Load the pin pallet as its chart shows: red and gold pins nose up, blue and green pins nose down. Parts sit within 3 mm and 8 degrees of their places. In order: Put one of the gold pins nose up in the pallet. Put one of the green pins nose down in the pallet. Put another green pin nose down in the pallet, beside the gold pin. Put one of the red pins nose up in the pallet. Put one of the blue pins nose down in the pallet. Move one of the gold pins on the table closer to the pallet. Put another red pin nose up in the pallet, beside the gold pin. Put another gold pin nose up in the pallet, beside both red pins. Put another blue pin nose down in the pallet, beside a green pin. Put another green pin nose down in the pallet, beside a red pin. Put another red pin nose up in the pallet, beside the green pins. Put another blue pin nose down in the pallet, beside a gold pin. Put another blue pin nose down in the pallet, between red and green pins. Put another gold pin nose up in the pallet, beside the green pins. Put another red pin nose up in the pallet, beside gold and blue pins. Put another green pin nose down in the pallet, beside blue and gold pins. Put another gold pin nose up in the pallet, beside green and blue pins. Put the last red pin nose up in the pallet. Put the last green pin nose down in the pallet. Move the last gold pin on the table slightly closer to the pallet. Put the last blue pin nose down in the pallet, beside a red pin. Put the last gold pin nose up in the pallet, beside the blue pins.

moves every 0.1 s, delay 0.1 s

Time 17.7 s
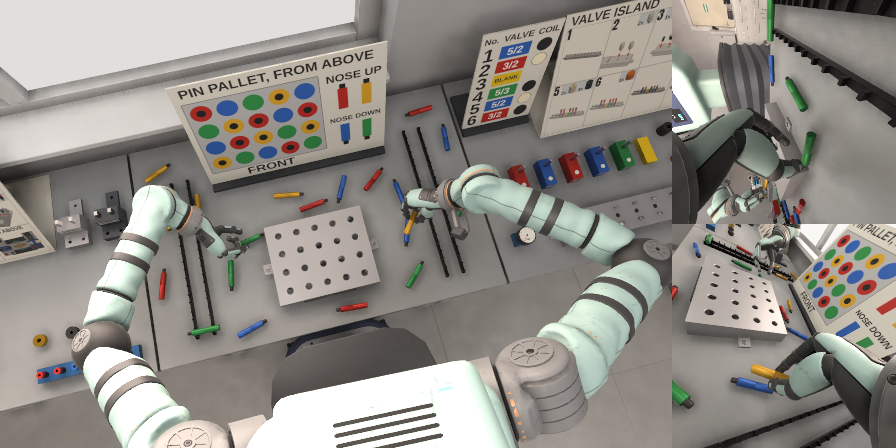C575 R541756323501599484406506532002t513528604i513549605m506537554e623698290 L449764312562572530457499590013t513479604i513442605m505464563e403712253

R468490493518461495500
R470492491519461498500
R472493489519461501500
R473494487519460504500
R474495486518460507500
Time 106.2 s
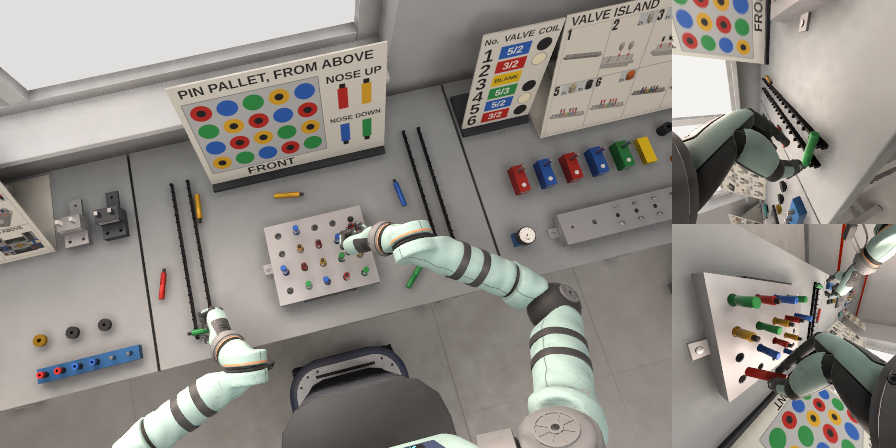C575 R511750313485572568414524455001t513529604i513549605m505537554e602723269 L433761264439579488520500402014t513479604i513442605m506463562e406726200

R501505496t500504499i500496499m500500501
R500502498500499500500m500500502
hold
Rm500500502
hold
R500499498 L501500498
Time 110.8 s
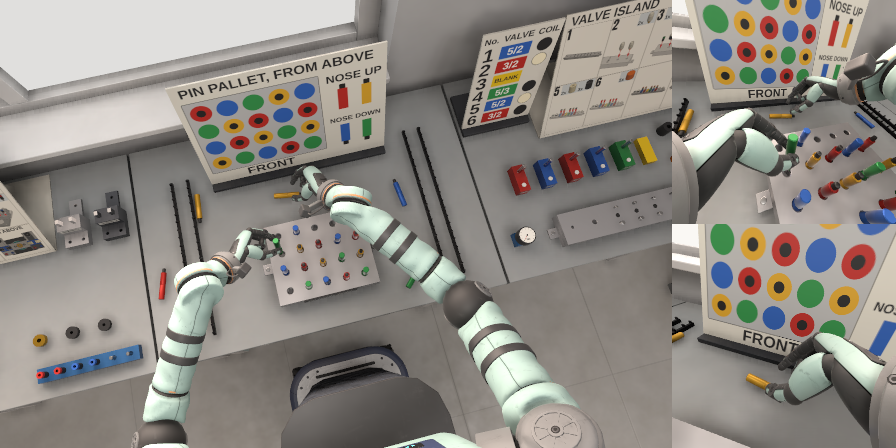C575 R478763341441580494491500600014t513521604i512558606m505537562e562726271 L470753306579561505523478405001t513471604i513450605m506463554e423736211

R500502500 Lt502494499
L501499499500500500500
R501499499
hold
hold
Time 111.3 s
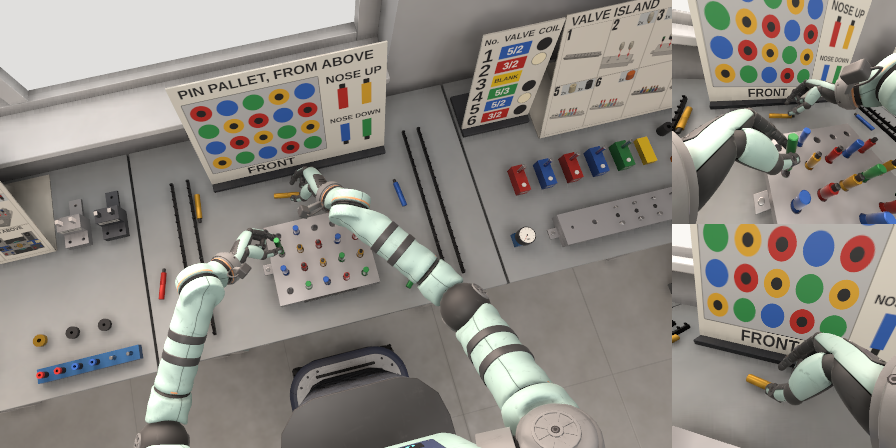C575 R478764342440580495492500600014t513521604i512558606m505537562e562726270 L471753306580560505523478405001t514471604i513450605m506463554e424737211

L502499499
L503501499
L502503499500501500500
R501500499 L501504498
R501507499499501500500 L501505497
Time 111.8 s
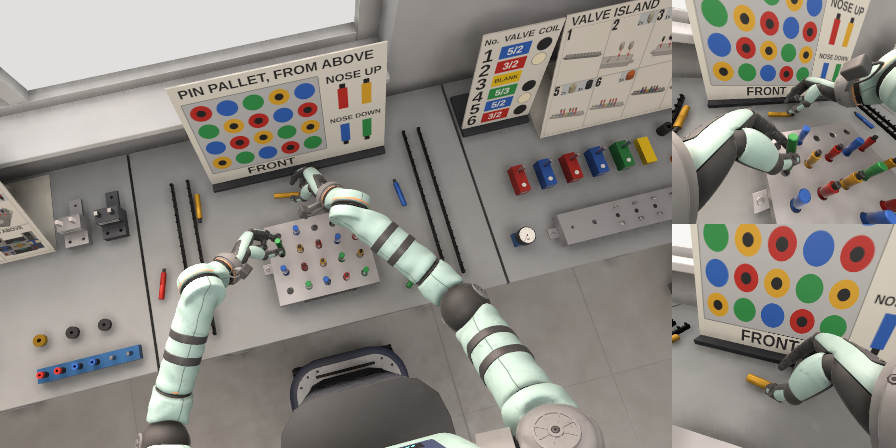C575 R478764342440580495492500600014t513521604i512558606m505537562e562726270 L471755306580560504522477405001t514471604i513450605m506463554e424737211

R501514500498501499500 L502505496
R501513500 L501503497504500501500
R501508499t500503500i500495499 L501501498508500502500
R501505499t500505500i501493499 L501502497511500503500
R502503499 L501503496513499503500
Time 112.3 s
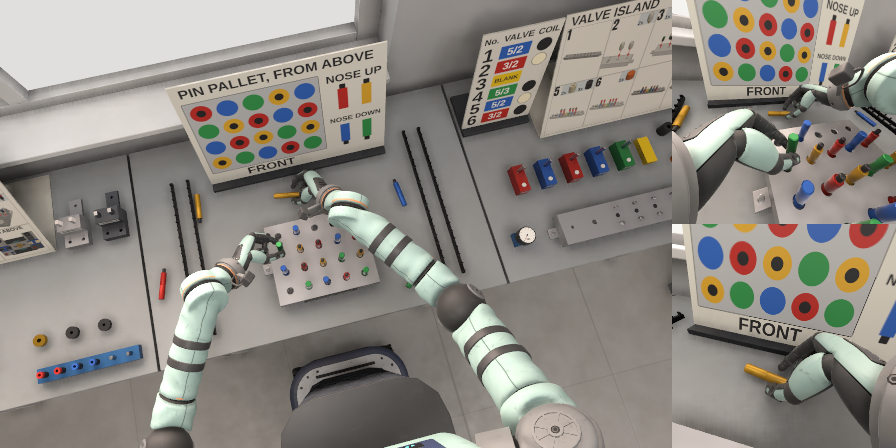C575 R478771342441580494493502600009t513523604i513554605m505537562e560726270 L471758305578562511523488403002t514471604i513450605m506463554e426740206

R501501499t500504500i500496500 L502505496511499502500
Rt500504500i500497500 L502506496507500502500t499495498i500504499
Rt499504500i500497500 L501505498t500498500i500501500
R501500500t499504500i500496500 L500502500501500500500t500501500i500499500
Rt499501500i500499500 L500498500i500499500
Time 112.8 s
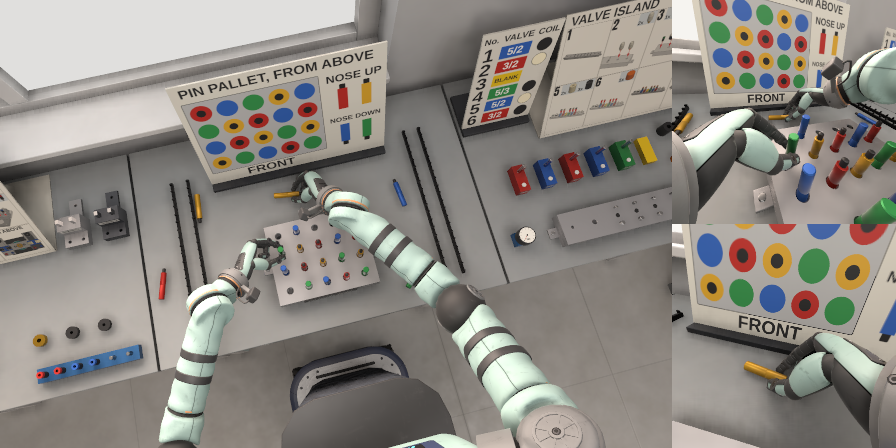C575 R478771342440580494493502600003t514527605i513550605m505537562e560726270 L471760304576562518523500403003t514471605i513448605m506463554e429742202

Rt499505498i500497498m500500499 L499495499t500502500i500498500
Rt500508497i501495498m500500497 L496488498t500503500i500498500
L493483497t500506500i500495500m500500501e494497500
Ri501494499m500500497 L493483497499499501500t500506500i500496500m500500502e496498500
R501499499m500500497 L493487498499496504500m500500505
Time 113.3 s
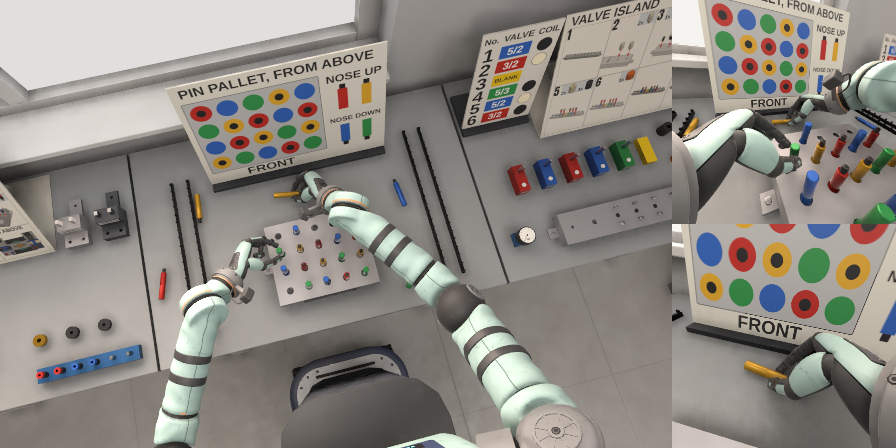C575 R478771342440580494493502600002t514529604i514549605m505537559e560726270 L468755303576563519524500403011t513477605i513444605m506463555e427741201

R501493499500499500500 L487489497497491510500m499500505
R500485498500499499500 L479490494495486515500t499501500m499500505
R499472494500497496500t500504499i500496498m500500498 L470493492491480520500m500501503
R499461487500492491500t500503500i500496499e509489513 L463496492488476524500m500500502
R497454476500485483500m500500499e511476524 L460498492485474524500
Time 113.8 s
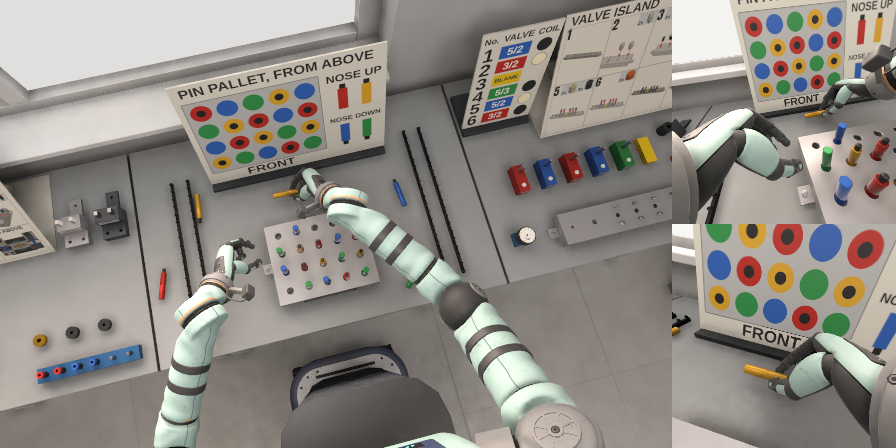C575 R478760339447584491487502599002t513528604i513550605m505537556e562724273 L454752301546585527552499415013t513479605i513443605m505464561e428742201

R496452466502479474500m500500501e502469526 L460500493482473523500
R494458459505474469500t501506499i501495499e491467523 L460502494480473522500m500500501
R493465454507471466500t501507498i501494498e482468518 L459504495477473521500
R493473452511469466500t501507498i501493498m500500499e478473511 L458507495475473518500
R493479451514468467500t500506498i501494498 L457508495473473515500
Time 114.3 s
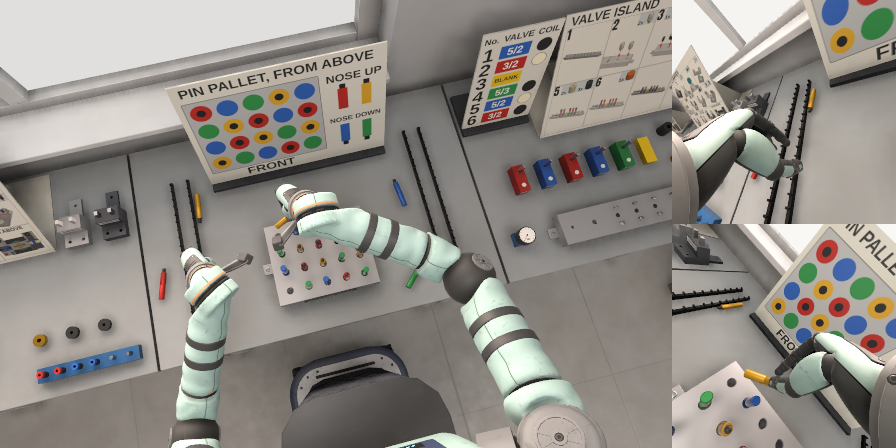C575 R477741317505600492445509583000t514534603i514545604m505537557e558709283 L429755297502600501587499451013t513479605i513443605m505464562e439741217

R494486450517468469500m500500498 L457509495472473513500
R496493451520469472500t499498501i500503501m500499507 L460511495472475510500
R498497468513480483500t499501501i500500501 L477506497483485506500
Rm500500506
R501499497500499498500t500503501i500497501 L501499499499500501500
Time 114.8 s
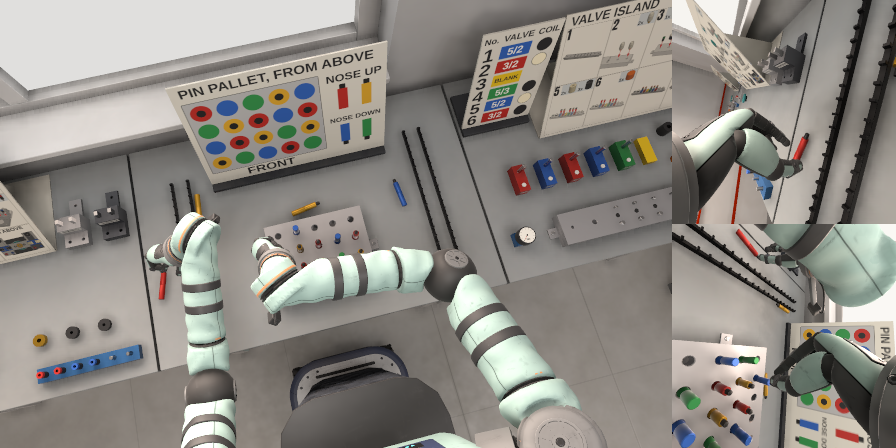C575 R475738300538589526420517558000t513534604i514545605m505536562e550705282 L412759294495594465599500484013t513479605i513443605m505464563e445734233

Rt500501500i500498500
Rt501506498i501495498m500500499
Rt500509497i501492497m500500497
Rt500505499i500495499
Rt500505499m500500497
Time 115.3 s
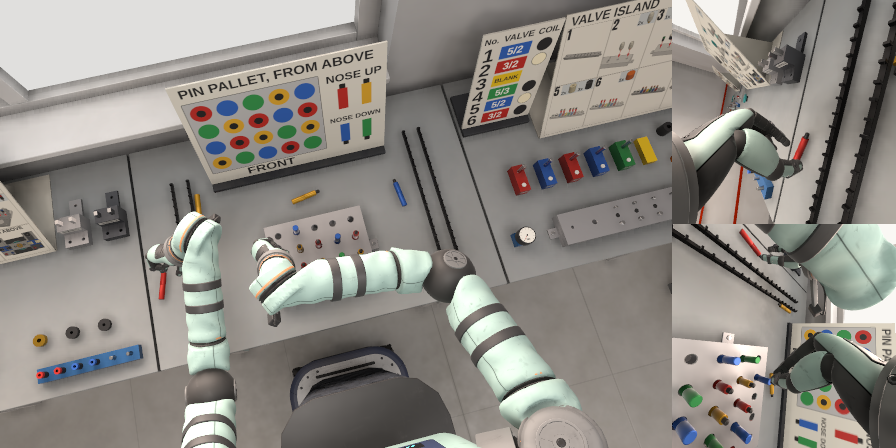C575 R475738300539588526421518558000t512535604i514544606m505537560e550705282 L413760294494593464599500484013t513479605i513443605m505464563e445734233

Rm500500497 L501498499
Ri501495498
Rt501504499i501496499m500500499
Rt501505498m500500501
Ri501495498m500500501
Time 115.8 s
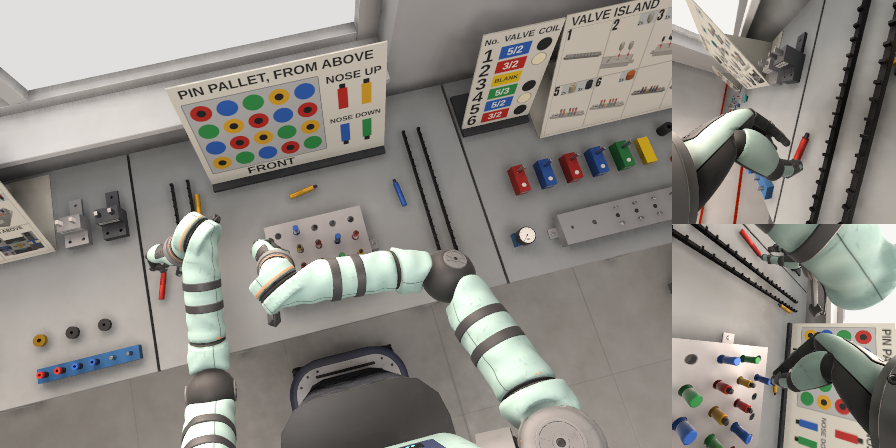C575 R475738300539588526421518558000t512535605i514544606m505537558e550705282 L413760294494593464599500484013t513479605i513443605m505464563e445734233

Ri501496498
Ri501495498
R502499503499501502500t500503499i500497499
R504502509496504505500t500495500i499504501m500500502 L500497499499499500500
R507506518492508509500t500487500i499512501m500500503 L498498499498498500500
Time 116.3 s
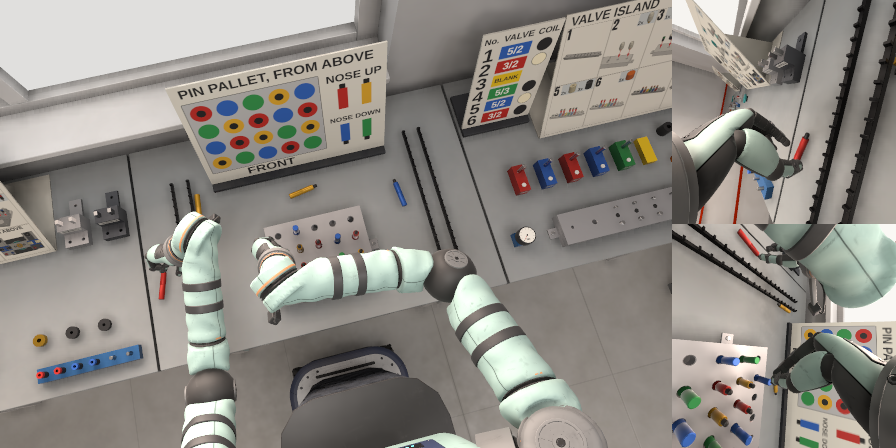C575 R476739302537590523422517560000t512534604i514545606m505537559e551706282 L412759294495593464599500484013t513479605i513443605m505464563e445734233

R509510529488512515500t500485500i499514500m500500504 L496500499497497501500
R513516540484516522500t500489500 L494501498495496501500
R516521550480520528500 L492502498494495501500
R518525555480521533500 L492503498495494501500
R519528556482521535500 L492504498495494501500
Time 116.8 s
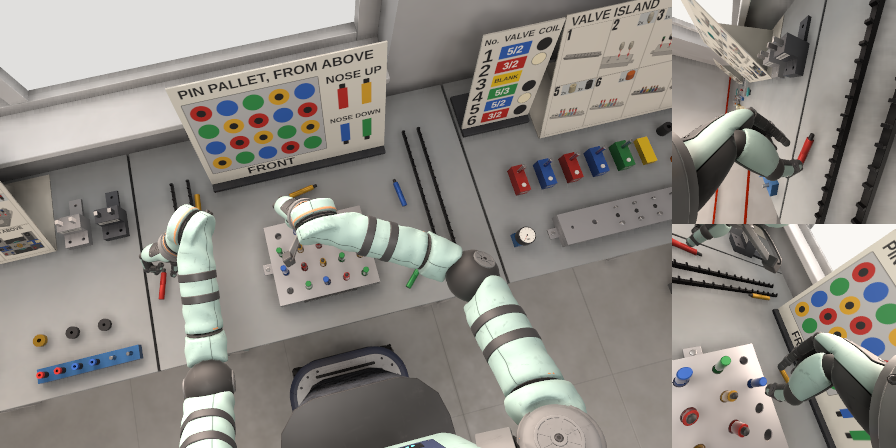C575 R481749324496599485438509578014t512520604i513558606m505537563e565712282 L408761293497589455600500493013t513479605i513443605m505464563e445730238

R518528551486519533500 L493503498495495501500
R516526542490516529500t500501500 L494503497496496500500
R512522530494512522500 L495502497497498500500
R507516518498508514500 L497501498498499500500
R504510509500505508500 L498500499
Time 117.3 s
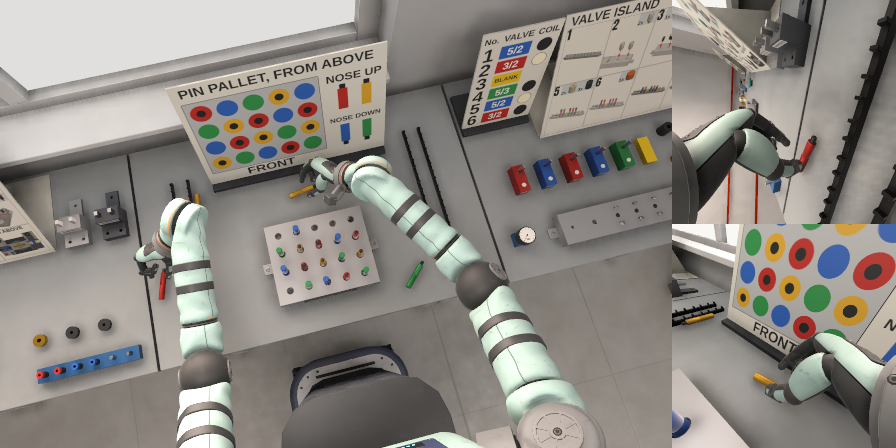C575 R486762344448582475458501591014t512521604i513559606m505537563e567718278 L405763293500586449600500499013t513479605i513443605m505464563e444727241

R502505503500502504500i499499500 L499500499
R501502500
Ri500499500
hold
R500498498
hold
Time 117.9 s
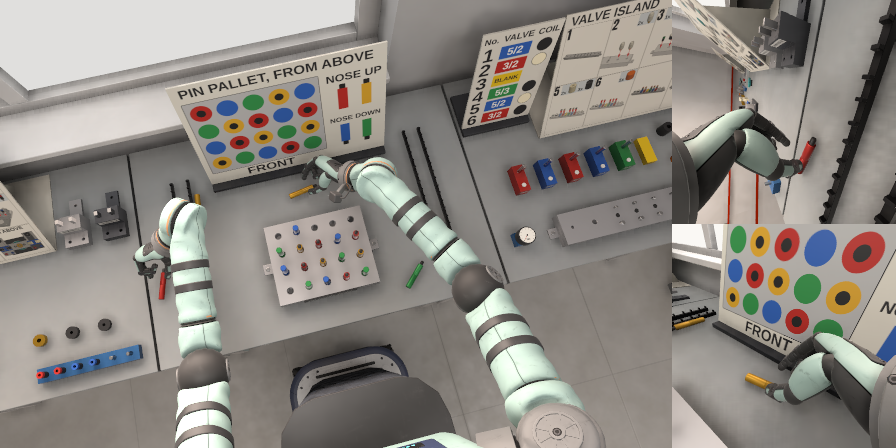C575 R487764345445580476459500591013t513521604i513558606m505537563e566719278 L405764293500586449600500499013t513479605i513443605m505464563e443726241

R500502498499500500500
R500510499498500499500
R500513499498501499500
R499511498
R500507498t500505500i500493500
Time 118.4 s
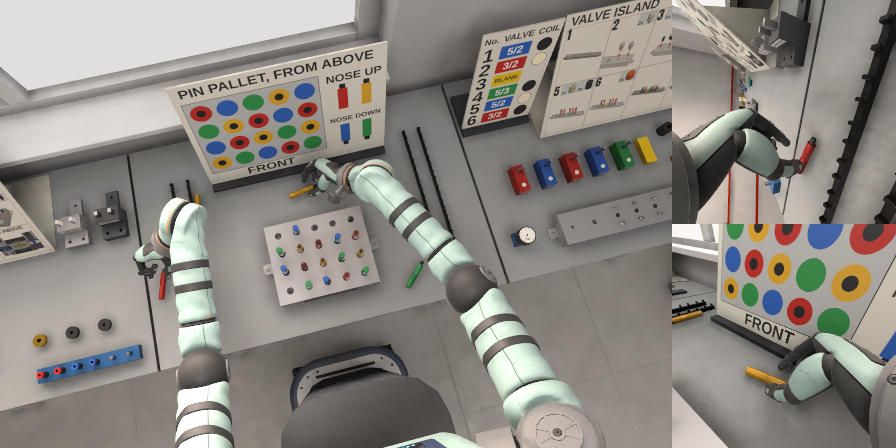C575 R486769345445580474460503592013t513521604i513558606m505537563e562718277 L405764293500586449600500499013t513479605i513443605m505464563e443726241

R501504499
R501502499t500505500i500493500
Rt500504500i501493499
Rt500504500i501492499
Rt500504500
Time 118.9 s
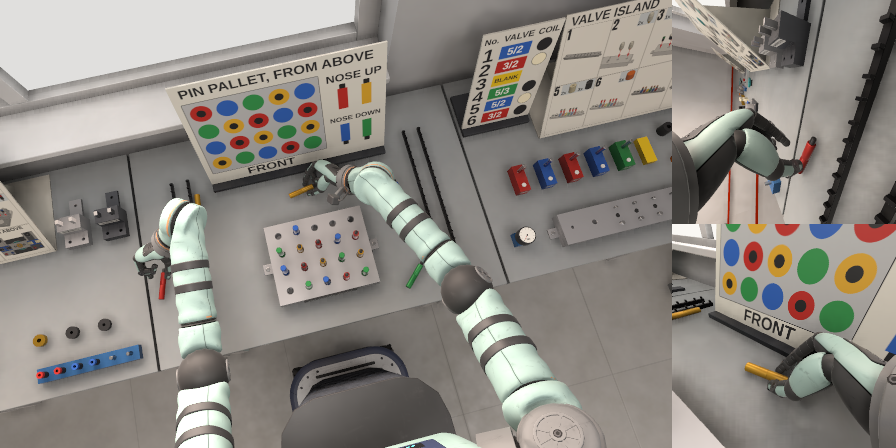C575 R486771346445580474460502592003t513527605i514549606m505537563e561718277 L405764293500586449600500499013t513479605i513443605m505464563e443726241

Rt500503499i500496499m500500499
Rt500507498i501493497m500500497
hold
Rt500509498i501492498m500500497
Ri501492498m500500497
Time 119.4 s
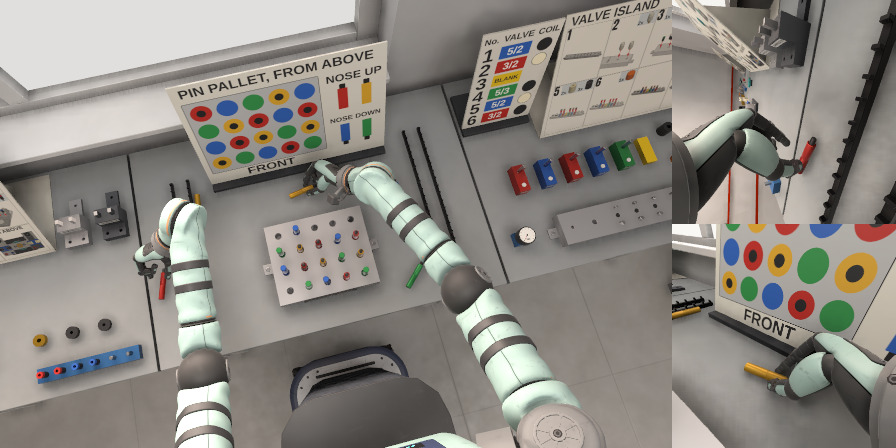C575 R486771346445580474460502592002t513527605i513548606m506537560e561718277 L405764293500586449600500499013t513479605i513443605m505464563e443726241

hold
R501496498
R501491498500499499500m500500497
R501480495500499498500t501507498i501493498
R500467490501498497500t501505498i501495498
